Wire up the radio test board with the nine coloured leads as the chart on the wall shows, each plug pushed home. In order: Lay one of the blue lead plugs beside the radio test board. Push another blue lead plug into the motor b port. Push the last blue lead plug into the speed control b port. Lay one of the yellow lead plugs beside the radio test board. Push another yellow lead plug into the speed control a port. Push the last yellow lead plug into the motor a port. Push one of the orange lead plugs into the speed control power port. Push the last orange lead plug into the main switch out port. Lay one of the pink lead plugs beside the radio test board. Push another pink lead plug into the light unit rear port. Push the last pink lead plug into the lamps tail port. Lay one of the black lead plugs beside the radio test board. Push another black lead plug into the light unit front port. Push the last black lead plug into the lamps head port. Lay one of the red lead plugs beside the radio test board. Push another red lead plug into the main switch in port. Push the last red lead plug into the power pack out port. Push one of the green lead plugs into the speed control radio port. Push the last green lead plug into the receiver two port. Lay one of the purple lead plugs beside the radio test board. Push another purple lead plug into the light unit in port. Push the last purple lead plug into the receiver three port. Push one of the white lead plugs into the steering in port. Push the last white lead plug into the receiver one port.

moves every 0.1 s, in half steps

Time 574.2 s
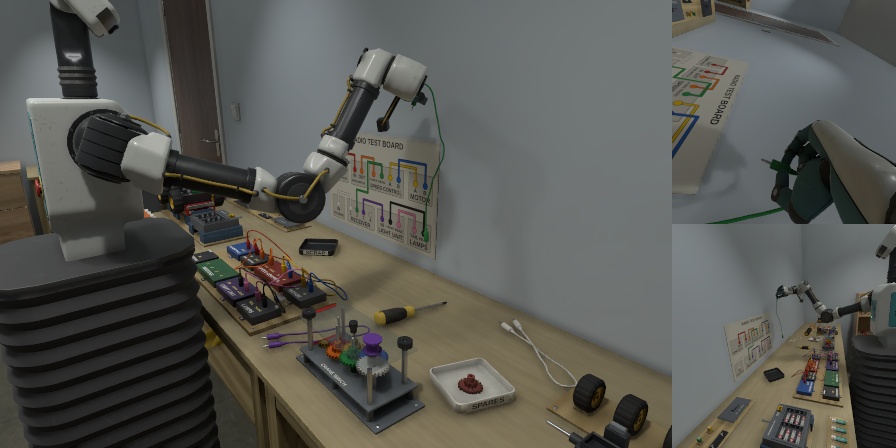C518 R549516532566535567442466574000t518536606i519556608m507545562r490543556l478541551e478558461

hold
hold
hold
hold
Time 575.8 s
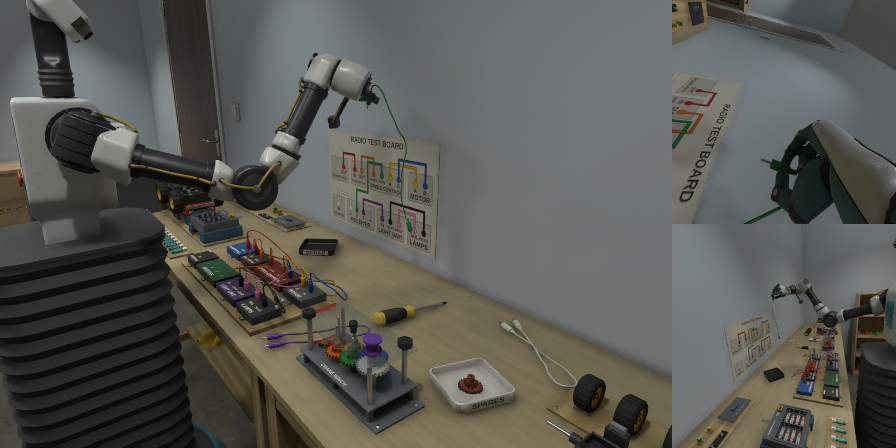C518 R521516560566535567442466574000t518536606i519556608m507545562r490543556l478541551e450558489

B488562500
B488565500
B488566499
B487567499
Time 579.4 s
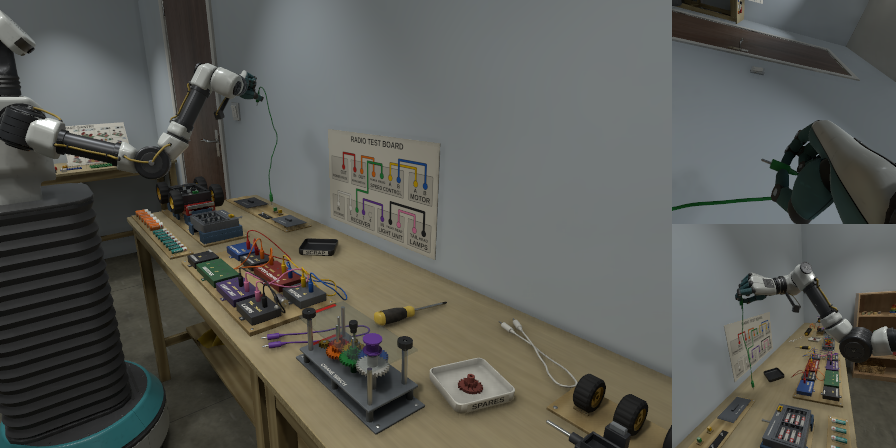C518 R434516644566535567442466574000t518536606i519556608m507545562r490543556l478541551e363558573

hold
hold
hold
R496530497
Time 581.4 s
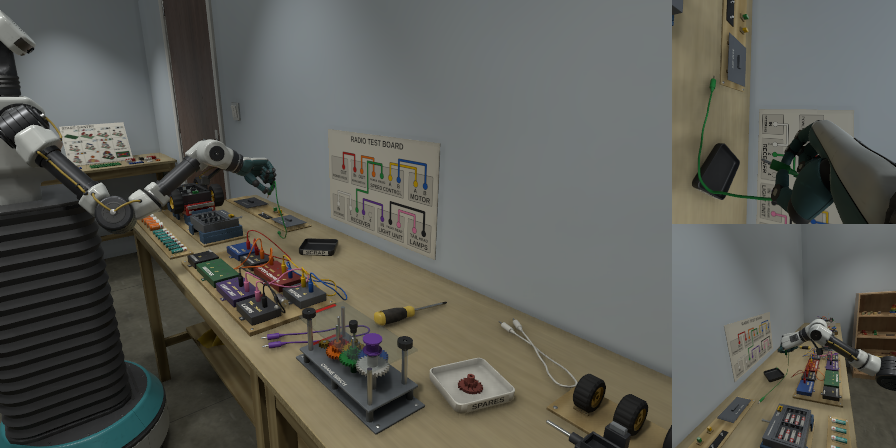C518 R449587586571569485529491595000t518536606i519556608m507545562r490543556l478541551e344589542

R517536372493524499500
R512524377495514498500
R510516382497508499500
R507514379
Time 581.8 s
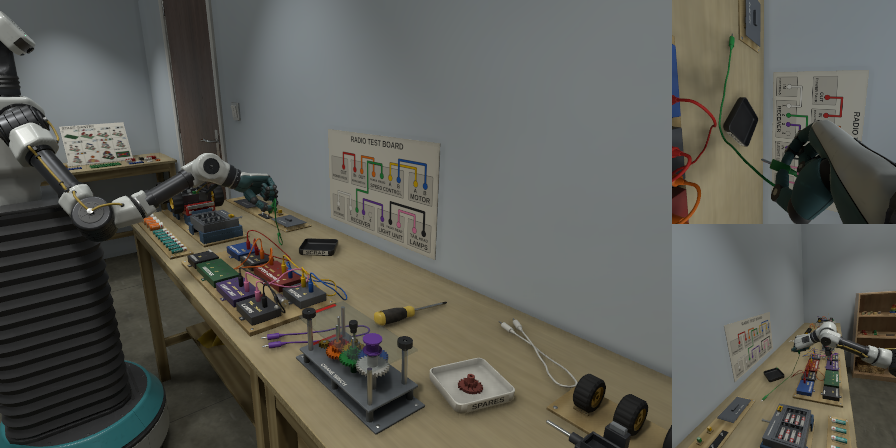C518 R452594561569568474540494592000t518536606i519556608m507545562r490543556l478541551e341584521

R507520375
R505532380
R504544398501498497500
R501552433
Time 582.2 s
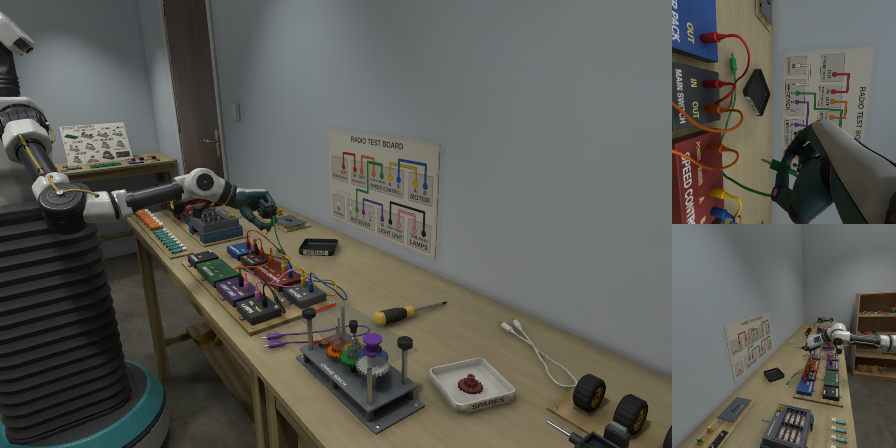C518 R454600537569568475540494592000t518536606i519556608m507545562r490543556l478541551e337571501

R501556466
R505568491500502500500
R509574500
R509554505
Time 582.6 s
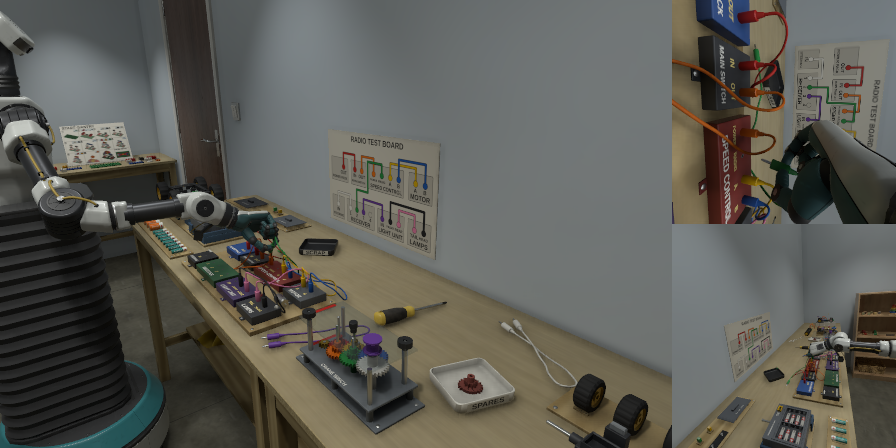C518 R455614532569568475540493591000t518536606i519556608m507545562r490543556l478541551e336576505

R511524504
R514502502
R519500502
R512496503
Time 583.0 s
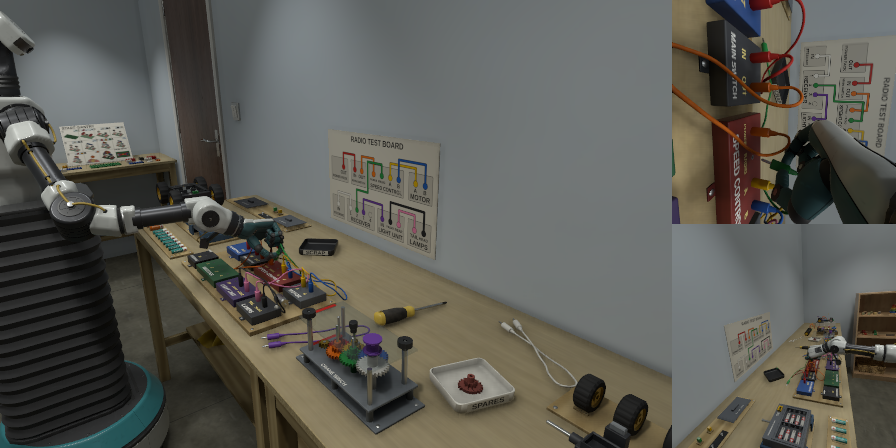C518 R459618533569567474540493591000t518536606i519556608m507545562r490543556l478541551e338579511

hold
hold
hold
hold
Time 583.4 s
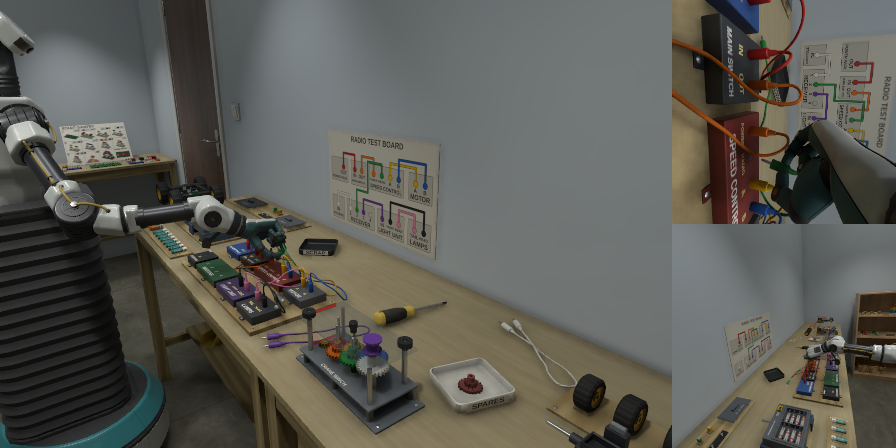C518 R460618533569567474540493591000t518536606i519556608m507545562r490543556l478541551e339579512

R498496501
R499504503499498498500
R502516504497498493500
R502522504497498493500
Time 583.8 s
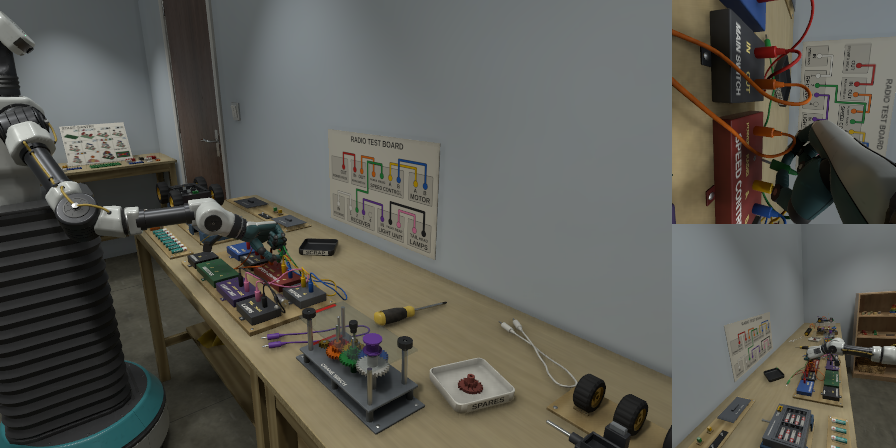C518 R460620533571565474539494592000t518536606i519556608m507545562r490543556l478541551e339580513

R499516503
R498506501499500498500
hold
hold
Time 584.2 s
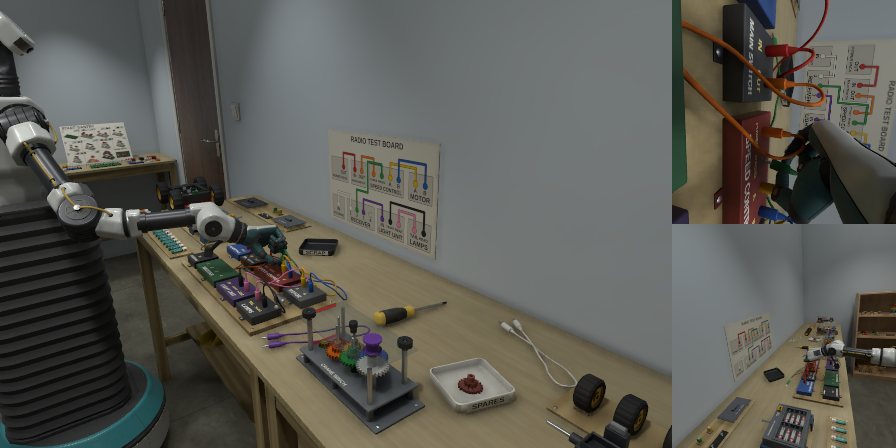C518 R461622533572564474539494592000t518536606i519556608m507545562r490543556l478541551e339582515

hold
hold
R496494502
hold
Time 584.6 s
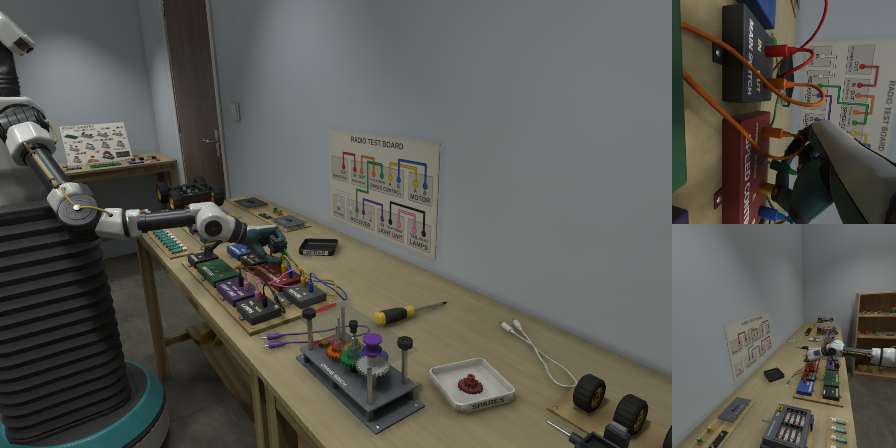C518 R461622533572564474539494592000t518536606i519556608m507545562r490543556l478541551e339582515

hold
hold
R499496503
R502498504
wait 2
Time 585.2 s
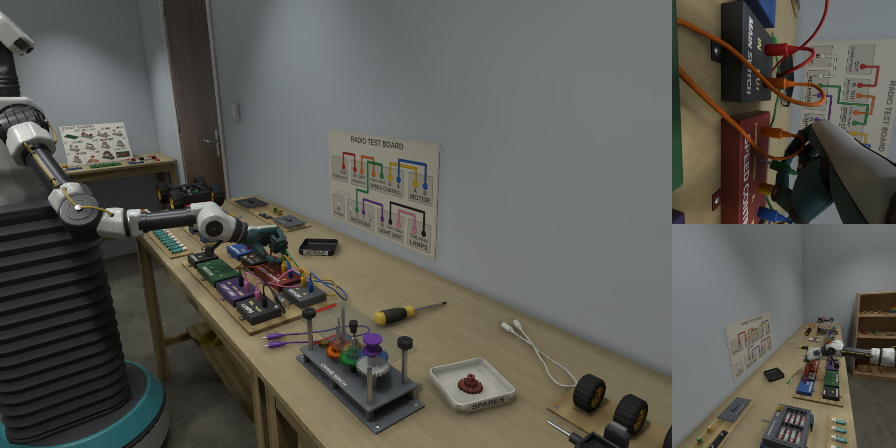C518 R461622534572564474539494592000t518536606i519556608m507545562r490543556l478541551e339582516

hold
R500498500
hold
hold
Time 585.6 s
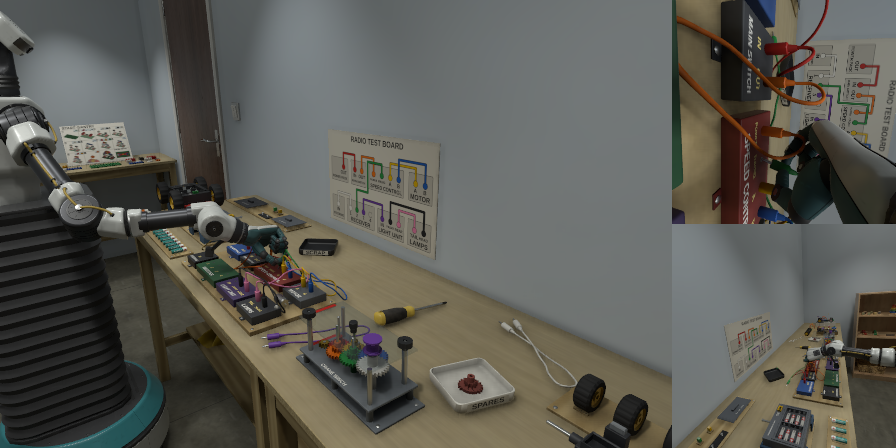C518 R461622533572564474539494592000t518536606i519556608m507545562r490543556l478541551e339582516

R496500502
R494500501
R491500500
R489500501
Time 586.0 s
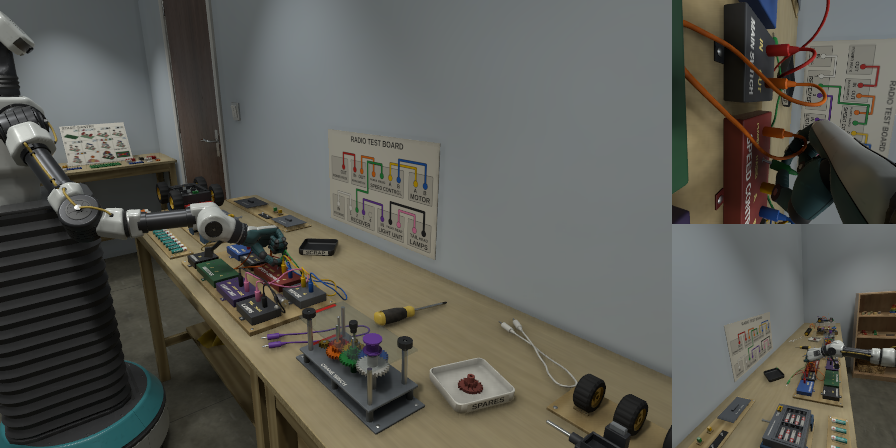C518 R461623533572564474539494592000t518536606i519556608m507545562r490543556l478541551e339582515

R487498502
R486498502499500498500
R487498504497500495500
R487498506497500495500
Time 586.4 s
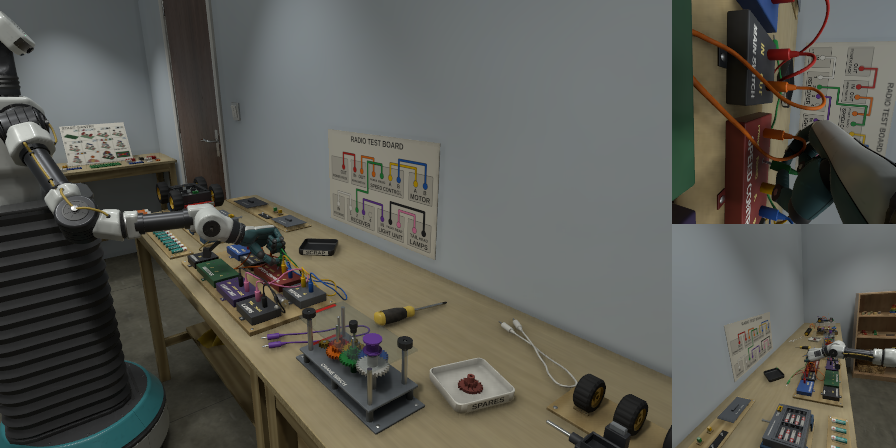C518 R459622534573563474539493592000t518536606i519556608m507545562r490543556l478541551e337582513

R486498507497500495500
R486498507497500495500
R486498507499500494500
hold
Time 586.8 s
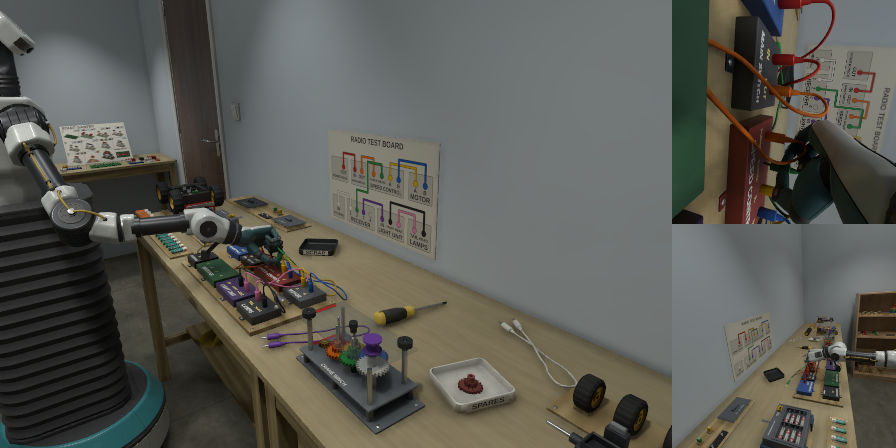C518 R458622534576559473538493592000t518536607i519556608m507545562r490543556l478541551e335584513

hold
hold
R491502504499500498500
R489504505
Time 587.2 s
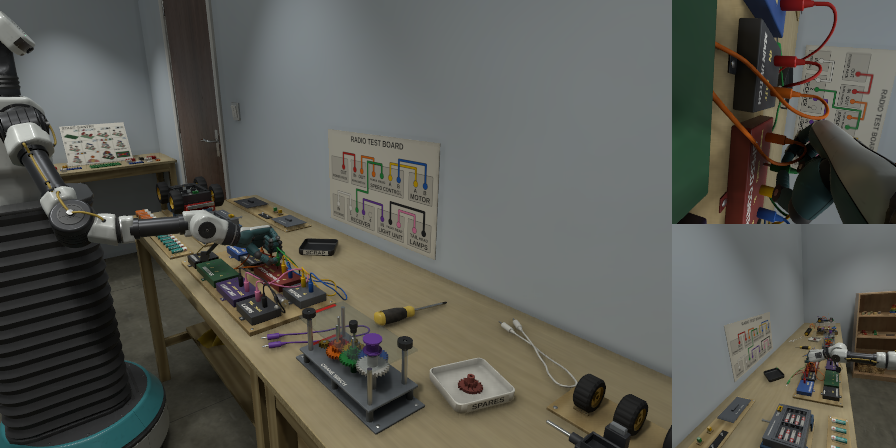C518 R458622535577558473538493592000t517536607i519556608m507545562r490543556l478541551e334584512

R491508504497500495500t504526481i506475481
R493510503497500493500
hold
hold
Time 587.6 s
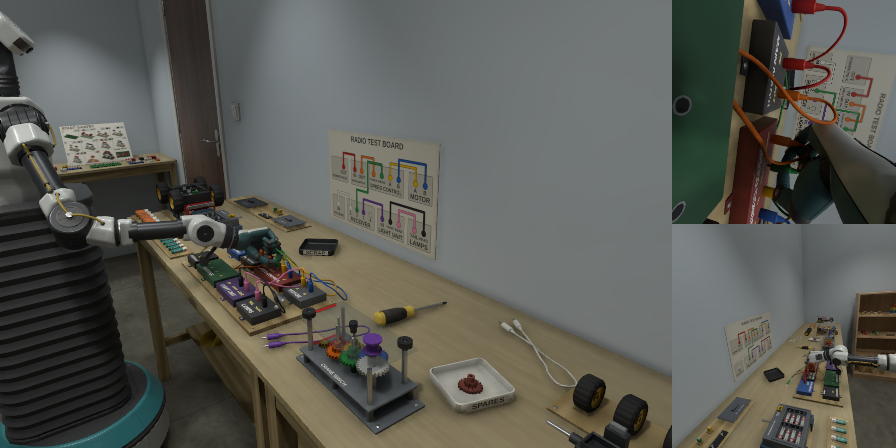C518 R457623535579554472538493592000t517536607i518556609m507545562r490543556l478541551e333586513

hold
hold
hold
hold
R496506502
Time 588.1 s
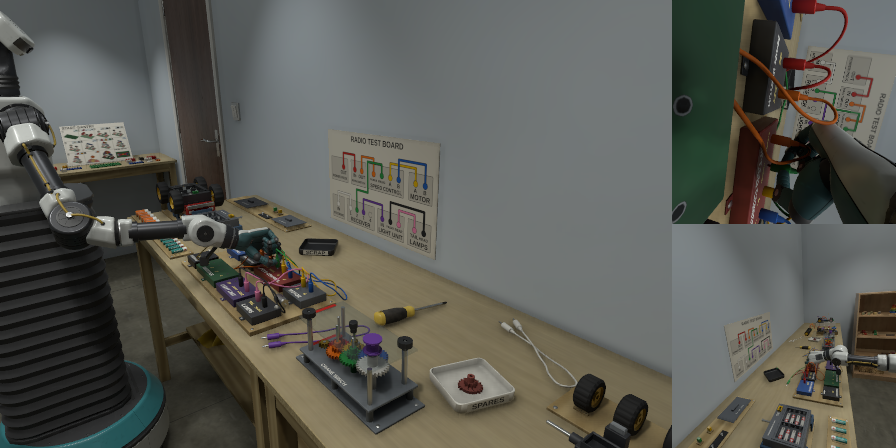C518 R457623535579554472538493592000t517536607i518556609m507545562r490543556l478541551e333586513

R498510501
R497518499
R496526497
hold
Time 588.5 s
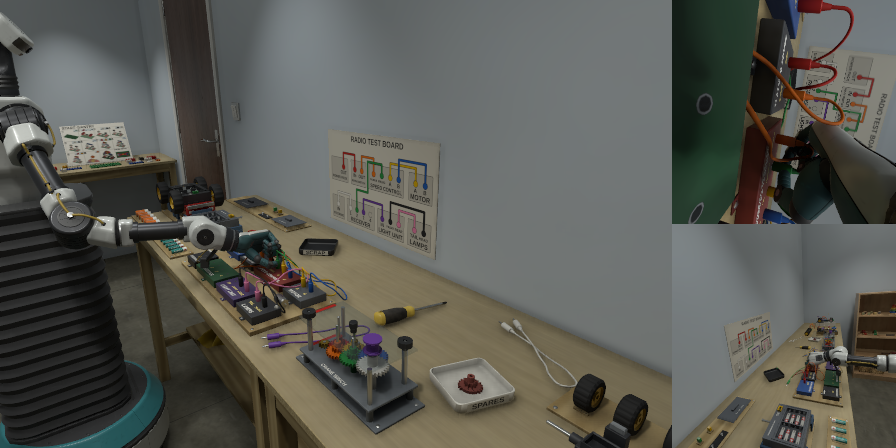C518 R458625534579554472537493592000t516536606i518556609m507545562r490543556l478541551e333586514

R497516499
hold
R497514499
hold
R497516499
R497520499
hold
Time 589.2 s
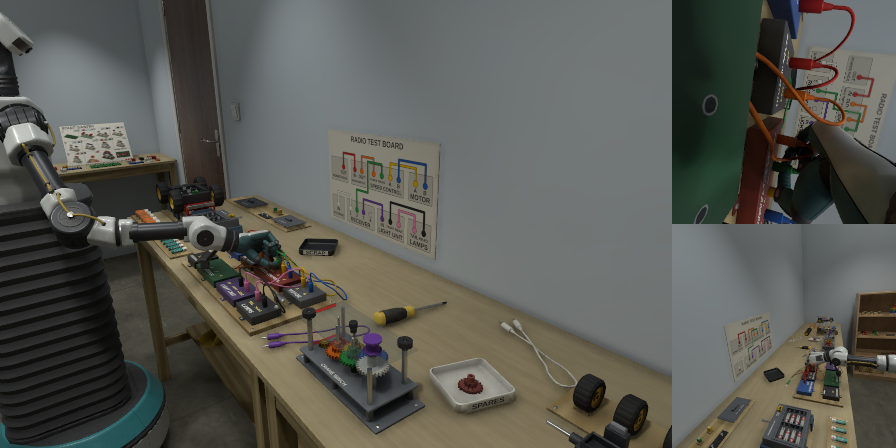C518 R458625534580554472537492592000t516536606i518557609m507545562r490543556l478541551e333586515

hold
R498514501
R496508502
R495500504
